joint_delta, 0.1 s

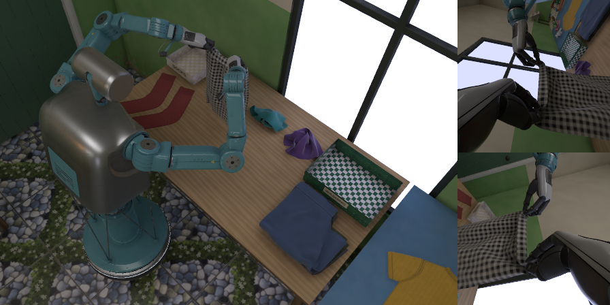R joints 85 45 -18 105 74 -85 -27, 576 -263 425, 65 0 -76, 42 83 36, 0, tips 15 44 122, 22 55 125, 4 53 124. L joints 123 14 -75 91 65 -63 11, 576 -74 427, 65 -1 -76, -34 89 -30, 0, tips 16 -42 122, 21 -56 125, 4 -56 125. Torso joints 222. Base. Camera -350 -991 1538, 44 37 -82, 67 -74 3

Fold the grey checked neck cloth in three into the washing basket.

R546487495481493495492500t502514494i498487495m500496498 L534496501483501499500500t501486495i499514495m500505497 T499 B500500500
